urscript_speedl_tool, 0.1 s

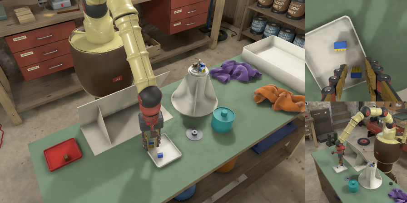R -20 818 602, 0 100 0, -99 0 -16, 35. Camera 1637, -1 68 73, 100 2 0

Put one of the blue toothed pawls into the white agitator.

speedl(in_tool([-0.001, 0.001, 0.004, 0.00, 0.00, 0.00]), a=5)
rq_move(255)
